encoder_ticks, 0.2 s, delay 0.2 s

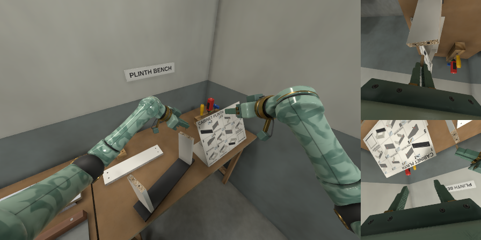R joints 51 30 -31 116 70 -100 55, 556 -140 430, 74 35 -57, -42 91 1, 66. L joints 49 21 -35 88 88 -85 -1, 574 61 307, 36 -66 -66, 88 47 2, 6. Torso joints 464. Base. Head 9 38. Camera 116 14 695, 78 13 -61, 16 -99 0
2630,2386,1699,3370,2844,912,2668,66,2609,2287,1650,3051,3048,1084,2039,6,464,0,0,2048,2156,2477

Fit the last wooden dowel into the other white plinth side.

2631,2386,1699,3371,2844,911,2669,66,2579,2288,1672,3039,3043,1094,1992,0,463,0,0,2048,2157,2477
